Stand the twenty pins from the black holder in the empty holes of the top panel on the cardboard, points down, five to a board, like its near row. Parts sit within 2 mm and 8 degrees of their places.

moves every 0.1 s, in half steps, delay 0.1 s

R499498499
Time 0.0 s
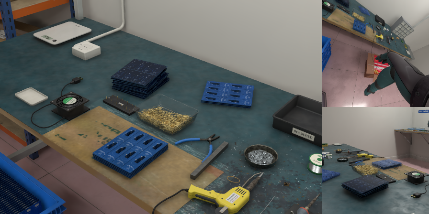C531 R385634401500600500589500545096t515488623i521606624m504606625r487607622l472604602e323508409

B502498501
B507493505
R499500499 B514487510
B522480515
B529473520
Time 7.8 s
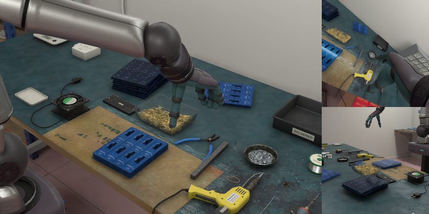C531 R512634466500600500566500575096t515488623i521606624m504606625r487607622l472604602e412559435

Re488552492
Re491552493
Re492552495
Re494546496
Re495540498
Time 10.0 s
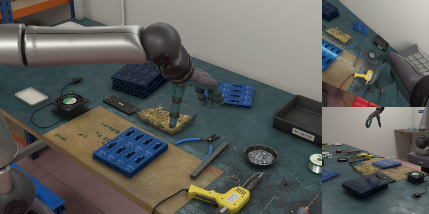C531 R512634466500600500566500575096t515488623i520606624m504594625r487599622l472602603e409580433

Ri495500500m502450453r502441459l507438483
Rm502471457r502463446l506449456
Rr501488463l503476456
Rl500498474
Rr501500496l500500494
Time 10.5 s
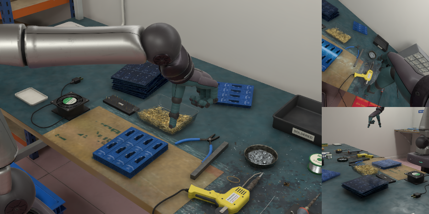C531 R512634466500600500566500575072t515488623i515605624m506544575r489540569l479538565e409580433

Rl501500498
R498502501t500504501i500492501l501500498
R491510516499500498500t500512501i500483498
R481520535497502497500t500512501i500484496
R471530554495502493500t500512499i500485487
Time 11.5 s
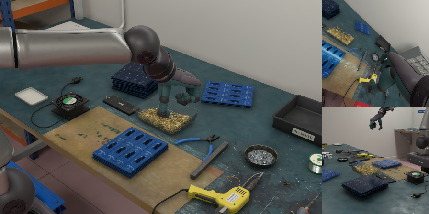C531 R504643483506600494569500573023t516518607i517568608m506544575r491540566l479539560e403581431

R474526549496502495500t501510498i500495500e477502530
R471528552496502495500t501510500i500495500e477502535
R469530559495502493500e475504540
R467534564495502493500t501507500e473506547
R463536572493504492500t500501498i501493497m500500499r500500499l500501499e471508552
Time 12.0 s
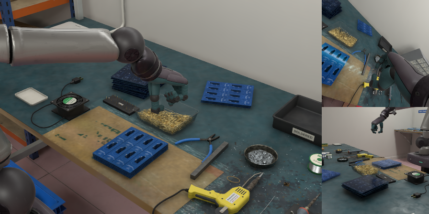C531 R498649493510599491570499572008t517530607i518562608m506544574r491540566l479539560e398582439

R455544584493504492500t500501500i500499500m500499500r499500500e465512565
R451548596492504490500t500501500m500500501e462518575
R458544580t500503499i500498499m499500500e472516562
R476528548t501510495i502490495m500500497r500500497l500500498
Rt500501500i500501500m500500499r501500500l500500501
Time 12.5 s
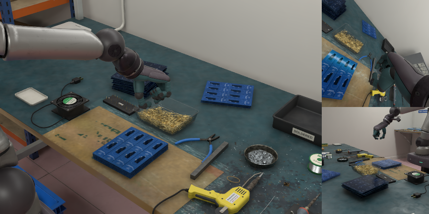C531 R490658510515598486572499570000t518535605i519557606m506543573r490540565l479540559e392584452

Rt500498502m500500501r500500501
Rl500500501
hold
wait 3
R500498496
hold
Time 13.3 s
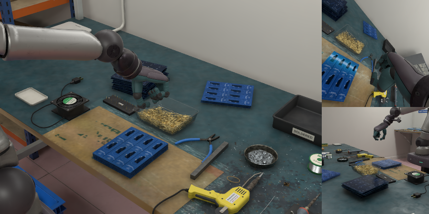C531 R490658511515598486572499570004t518533606i518561607m506543574r490540566l478539559e392584452

hold
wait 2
R500498500
R500494506504498499500
R501488515509496496500
R500480523513492495500
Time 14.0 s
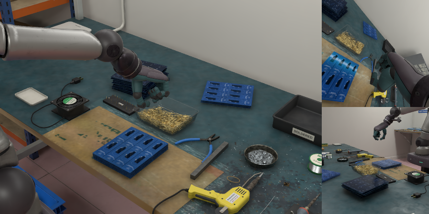C531 R490657512516598488571497570004t518533606i518561607m506543574r490540566l478539559e392584451

R501474532519490493500
R502466540522490491500
R501458547529490491500e508494477
R502450551532490490500e510494475
R503444552536490488500e514494471
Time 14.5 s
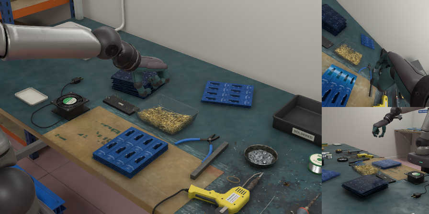C531 R490649522522597507565480574004t518533606i518561607m506543574r490540566l478539559e393583446

R507438553537490486500
R509432552539494485500
R515428550540498487500
R519428544542502486500
R526430539541506489500
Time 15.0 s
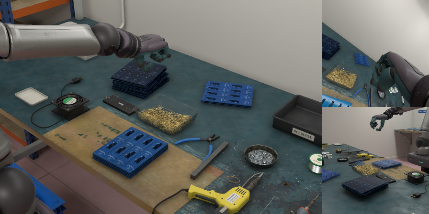C531 R493634534531588535559453566004t518533606i518561607m506543574r490540566l478539559e398582439

R531434531539512489500
R537442524537518490500
R543454516532524494500e548496486
R547468510527528498500e552496491
R550486502520532501500
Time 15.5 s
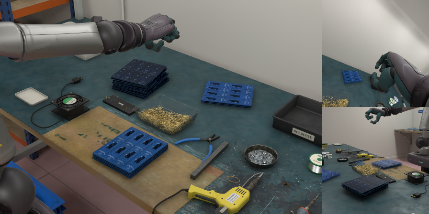C531 R501622540542575551563435543004t518533606i518561607m506543574r490540566l478539559e408580435

R548506497513536506500
R543526490505538509500e546500514
R534544487499540513500e543502522
R526562484491540516500e540504532
R514580482482540520500e538504539
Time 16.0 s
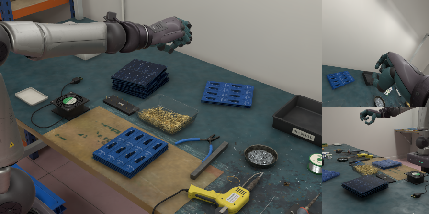C531 R511628538550576541576439521004t518533606i518561607m506543574r490540566l478539559e418580438

R501588480476538522500e531506542
R485594478471536524500e526506546
R470596477468532527500e519508549
R455594479463526527500e513508551
R443588486460520528500e507508553
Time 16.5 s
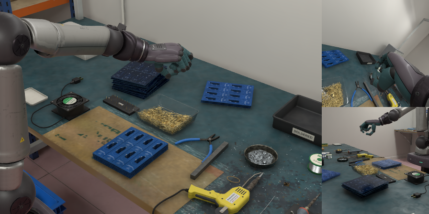C531 R507649533542590511590457511004t518533607i518561607m506543574r490540566l478539559e424582448

R433582498459510527500e504510556
R424576514458500525500e501512558
R418566532459488522500e497516559
R414560550462476519500e493518560
R414552565465468516500e491518559
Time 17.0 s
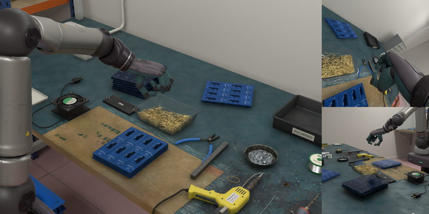C531 R490666536526595482595479522004t518533607i518561607m506543574r490540566l478539559e424585461

R413548574470462511500e488518558
R415542575474458510500e487518554
R420538571479458508500e485518549
R428532564482462505500e486516542
R439526553486468503500e488514535
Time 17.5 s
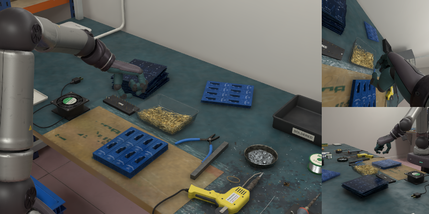C531 R472675552526592471585492552004t518533607i518561607m506543574r490540566l478539559e421589472

R453520540490474502500e489512526
R467512526494482502500
R483506513496490501500
hold
R499500498
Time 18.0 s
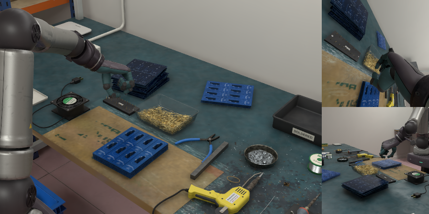C531 R465678558529590469577497563004t518533607i518561607m506543574r490540566l478539559e419590476

hold
hold
R496500512503500501500
R490502530
R480506555504500500500
R472510573505498502500
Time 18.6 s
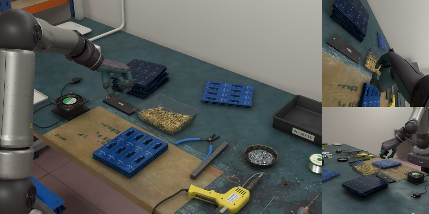C531 R464679562529591470577496563004t518533607i518561607m506543574r490540566l478539559e419592479

R466516595507498502500
R461524609507498502500
R459538616507498502500
R461550611508498503500
R468558589508498503500
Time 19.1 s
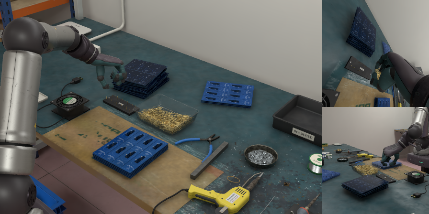C531 R456686586528593474577495564004t518533607i518561607m506543574r490540566l478539559e418605496

R477560562507498502500
R487554533
R493542516504498500500
R499528503
R499520498
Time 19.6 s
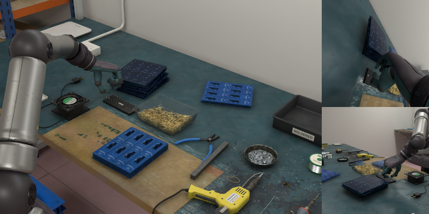C531 R452697595527594478576494565004t518533607i518561607m506543574r490540566l478539559e416614504

R501510497
hold
hold
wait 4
Rt500505500i500496501
hold
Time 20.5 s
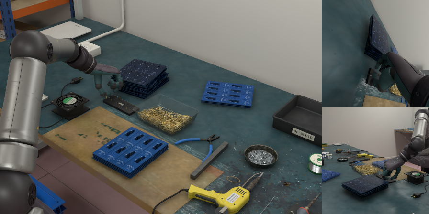C531 R453698595527594478576493565003t518534607i518560608m506543574r490540566l478539559e416614505

Ri501495500
Ri501494500
hold
Rt500501500i500495500
Rt500503500i500497499
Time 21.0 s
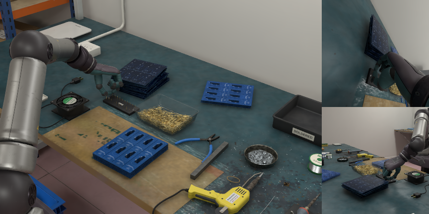C531 R453698595527594478576493565000t518538607i519553609m506543574r490540566l478539559e416614505

Rt500504500
Rt500504499
Rt500502498i501497498m500500499r500500499l501500499
Rt501505496i502493495m500500497r500500497l501500498
Rt502513491i503485490l501500497
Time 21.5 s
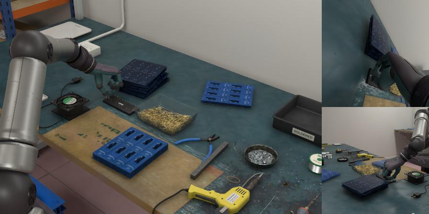C531 R453698595527594478576493565000t518540606i520551608m506543573r490540565l479540558e416614505

Rt503520485i503480484m500500497r500500497
Rt503521484i503480483m500500497r500500497l500500498
R499496498i504479482m500500497r500500497l500500498
R499492498m500500497r500500497l500501498
Rm500500497r500501497l501501498
